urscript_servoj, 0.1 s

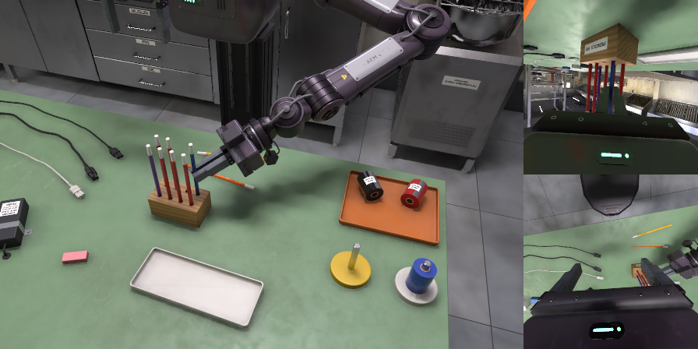R joints 165 11 -129 113 -39 60 -165, 375 -25 1115, 0 0 -100, 0 100 0, 110. L joints 23 76 -45 119 -10 0 67, 536 171 928, 68 -65 -36, 69 72 0, 6. Torso joints 670. Camera 1041 490 1504, -67 -25 -70, -36 93 1
servoj([2.8884, 0.1895, -2.2540, 1.9738, -0.6744, 1.0509, -2.8871]) # right
rq_move(0) # right
servoj([0.4010, 1.3343, -0.7912, 2.0836, -0.1676, 0.0052, 1.1650]) # left
rq_move(241) # left
set_torso([0.670])

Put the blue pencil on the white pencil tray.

servoj([2.8889, 0.1904, -2.2537, 1.9750, -0.6745, 1.0504, -2.8868]) # right
servoj([0.4136, 1.3550, -0.7746, 2.1057, -0.1849, 0.0013, 1.1958]) # left
rq_move(254) # left
